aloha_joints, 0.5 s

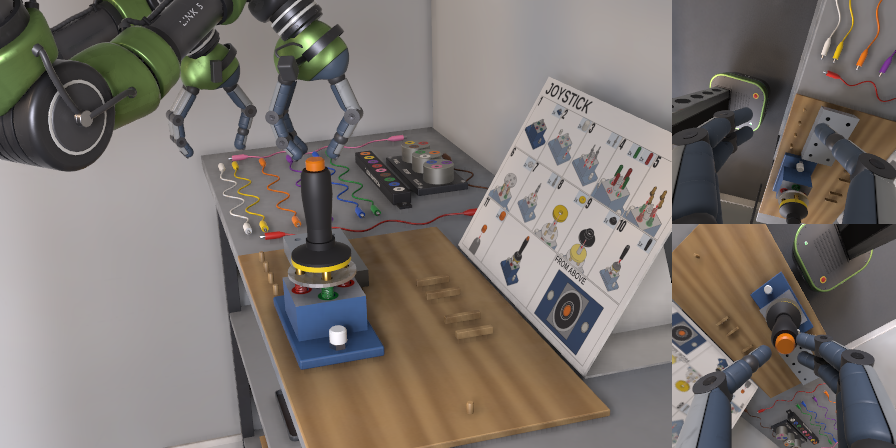R joints -44 18 95 -37 -97 -118, 486 81 266, -2 0 -100, -88 47 1, 27, tips 0 -23 145, 12 22 147, -12 22 147. L joints 29 -14 121 12 -73 161, 384 370 201, -7 -1 -100, 98 17 -7, 68, tips 0 43 145, 12 -42 146, -12 -42 147. Torso joints 836. Base. Camera 272 -991 601, 20 91 -37, 97 -23 -6
[0.512, -0.244, 2.113, 0.209, -1.272, 2.803, 0.54, 0.000, 0.043, 0.145, 0.012, -0.042, 0.146, -0.012, -0.042, 0.147, -0.767, 0.310, 1.662, -0.653, -1.696, -2.068, 0.22, 0.000, -0.023, 0.145, 0.012, 0.022, 0.147, -0.012, 0.022, 0.147, 0.836, 0.000, 0.000, 0.000]

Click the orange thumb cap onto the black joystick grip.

[0.512, -0.245, 2.113, 0.209, -1.272, 2.803, 0.54, 0.000, 0.044, 0.145, 0.012, -0.042, 0.146, -0.012, -0.042, 0.146, -0.760, 0.311, 1.677, -0.634, -1.708, -2.076, 0.22, 0.000, -0.022, 0.145, 0.012, 0.022, 0.147, -0.012, 0.022, 0.147, 0.836, 0.000, 0.000, 0.000]
